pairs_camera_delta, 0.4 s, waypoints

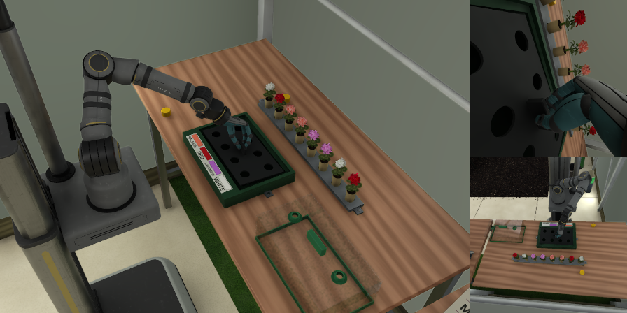R 22 -39 1534, 21 93 31, 88 -32 36, 5, tips 13 29 105, 17 47 105, 4 47 106. Base. Camera 1116, -1 -71 -70

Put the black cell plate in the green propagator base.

position x=+6 y=+0 z=+7 rotation rx=+1.4 ry=-0.1 rz=+0.1 grip=-5 thumb thumb_x=+1 thumb_y=+13 thumb_z=-4 index index_x=+0 index_y=-8 index_z=-3 middle middle_x=+0 middle_y=-5 middle_z=-2 | base forward=+0 left=+0 turn_left=+0.0
